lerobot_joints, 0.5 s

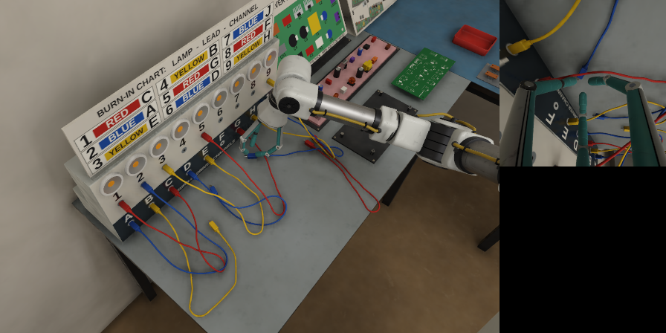R joints 35 39 -31 91 52 -85 -100, 653 -320 50, 26 18 -95, -58 82 0, 25, tips 0 -19 199, 16 9 199, -16 10 199. Torso joints 452. Base. Camera 265 264 957, 32 -48 -82, -82 -57 1
{"j1.pos": 34.5, "j2.pos": 39.3, "j3.pos": -30.7, "j4.pos": 91.0, "j5.pos": 52.2, "j6.pos": -85.1, "j7.pos": -100.4, "grip.pos": 14, "thumb_x.pos": 0.0, "thumb_y.pos": -19.4, "thumb_z.pos": 199.4, "index_x.pos": 15.5, "index_y.pos": 8.9, "index_z.pos": 199.0, "middle_x.pos": -16.2, "middle_y.pos": 9.7, "middle_z.pos": 199.0, "t1.pos": 452.0, "forward.pos": 0.0, "left.pos": 0.0, "turn_left.pos": 0.0}

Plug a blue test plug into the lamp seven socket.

{"j1.pos": 33.4, "j2.pos": 38.4, "j3.pos": -31.1, "j4.pos": 87.3, "j5.pos": 51.9, "j6.pos": -81.9, "j7.pos": -105.8, "grip.pos": 14, "thumb_x.pos": 0.0, "thumb_y.pos": -18.8, "thumb_z.pos": 198.7, "index_x.pos": 15.5, "index_y.pos": 8.7, "index_z.pos": 198.8, "middle_x.pos": -16.0, "middle_y.pos": 9.7, "middle_z.pos": 198.9, "t1.pos": 451.4, "forward.pos": 0.1, "left.pos": 0.1, "turn_left.pos": 0.0}
